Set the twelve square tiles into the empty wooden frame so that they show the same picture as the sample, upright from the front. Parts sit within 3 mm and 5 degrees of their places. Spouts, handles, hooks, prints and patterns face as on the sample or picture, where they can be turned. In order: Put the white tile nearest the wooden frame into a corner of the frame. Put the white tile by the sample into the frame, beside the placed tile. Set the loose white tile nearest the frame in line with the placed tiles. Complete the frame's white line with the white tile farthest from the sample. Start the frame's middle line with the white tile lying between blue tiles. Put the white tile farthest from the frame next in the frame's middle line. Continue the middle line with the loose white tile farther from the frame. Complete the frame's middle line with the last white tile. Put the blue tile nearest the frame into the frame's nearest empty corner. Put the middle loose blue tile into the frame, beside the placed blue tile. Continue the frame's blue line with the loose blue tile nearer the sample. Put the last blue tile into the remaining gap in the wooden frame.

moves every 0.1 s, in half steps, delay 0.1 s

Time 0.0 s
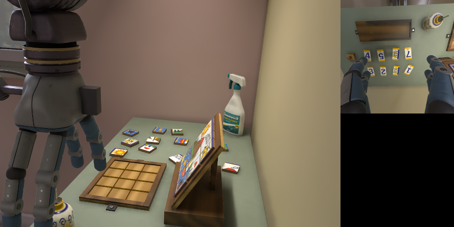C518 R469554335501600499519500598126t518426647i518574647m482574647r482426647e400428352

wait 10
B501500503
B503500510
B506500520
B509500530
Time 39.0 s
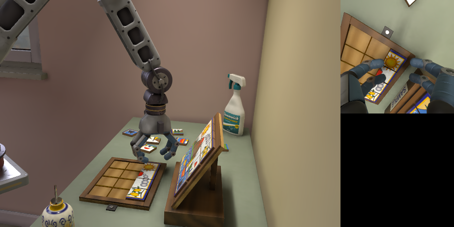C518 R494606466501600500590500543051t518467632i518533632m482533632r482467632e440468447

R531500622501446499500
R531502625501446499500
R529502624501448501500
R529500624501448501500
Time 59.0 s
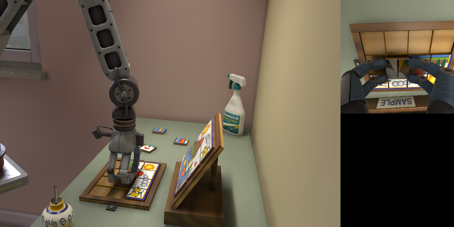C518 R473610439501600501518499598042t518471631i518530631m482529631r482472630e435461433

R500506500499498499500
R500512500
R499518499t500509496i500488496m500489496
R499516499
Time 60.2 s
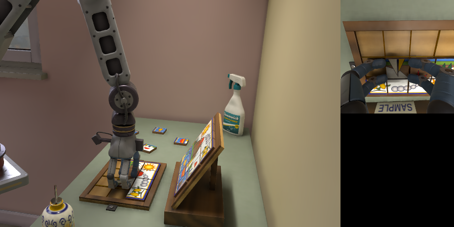C518 R473614439501600500516500599044t519471631i518530630m482530630r482471630e438463434

R502478510500502500500t500497501i500503502m500503501r500497501
R504474523500504500500i500502502m500502502r500497502
R509476546500508500500
R512480569500510500500
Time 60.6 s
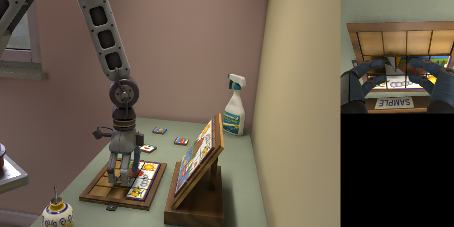C518 R473610441501600500517500598049t519468632i518533632m482532631r482468631e435461434

R518486589500514500500
R517490599500516500500
R520496604500516500500
R519498606500516500500
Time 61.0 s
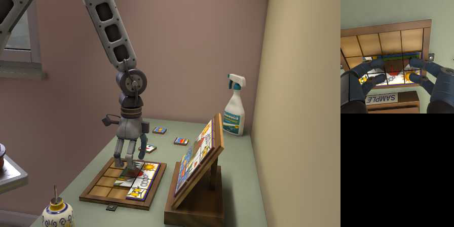C518 R477606458501600500526500596050t519467632i518533632m482533632r482467632e433461443

R519502606501518501500
R517500604503518500500
R519504603501516499500
R519506603501516499500
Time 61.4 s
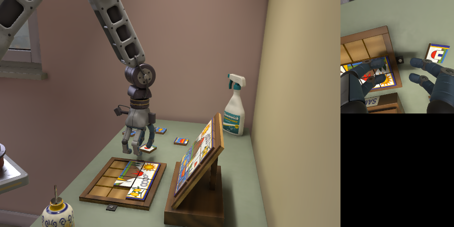C518 R480606479501600500538500593050t519467632i518533632m482533632r482467632e433465455

R517514596500514500500
R514516582501512501500
R510516559501510501500
R508514535501506499500
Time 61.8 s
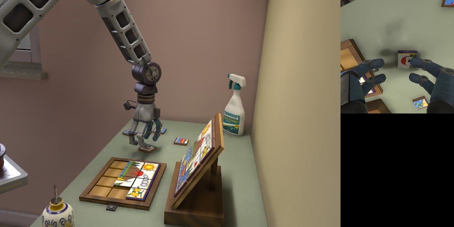C518 R483608498501600499547500588050t519467632i518533632m482533632r482467632e435471465

R503510517
hold
hold
hold
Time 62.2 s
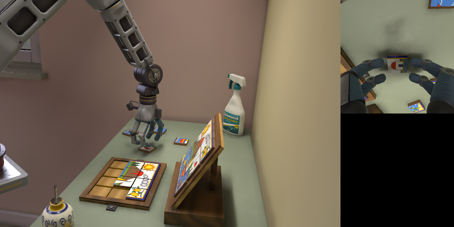C518 R484610503501600500549499587050t519467632i518533632m482533632r482467632e436474468

R503512500501502501500
R503524500
R503530500
R500524500500502500500t500501498i500498498m500499498r500502498
R500518500t500502499i500497499m500497499r500503499
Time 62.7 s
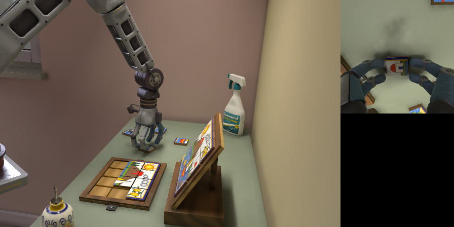C518 R485614503501600500550499587050t519467632i518533632m482533632r482467632e438476469

R500510500i500499499m500499499r500501499
R500504500t500504500i500497499m500497499r500503499
Ri500496499m500496499r500504499
Rt500498501i500495500m500495500r500505500
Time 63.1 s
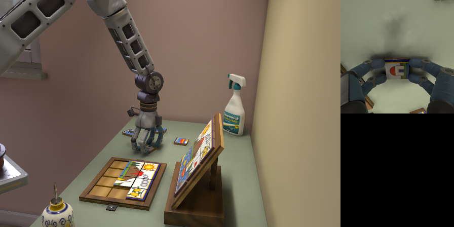C518 R485617503501600500551499586045t519470631i518531631m482531631r482469631e439478470

Rt500502500i500499500m500499500r500501500
Rt500505498i500496498m500495498r500504498
R500500500t500507498i500495498r500506498
R500494500m500494498
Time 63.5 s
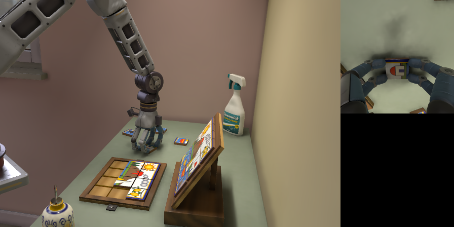C518 R485616503501600500551499586043t519471631i518530631m482530631r482471630e439478470

R499484499500498500500
R498472490500492500500i500494498m500494498
R498464479500486500500i500493498m500493498r500506498
R494462459500472500500t500506497i500492497m500492497
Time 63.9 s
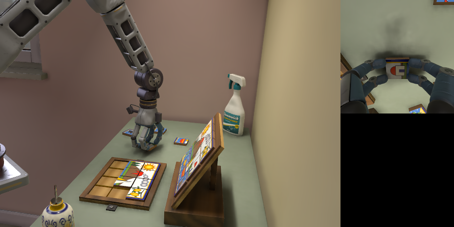C518 R485613502501600500548499588042t519471631i518530631m482529631r482472630e438476469

R488466440500456500500t500507497i500491497m500491497r500507497
R483474416500438500500i500490496r500508497
R481484397500426500500t500508497i500489496m500489496r500509497
R480492387500420500500
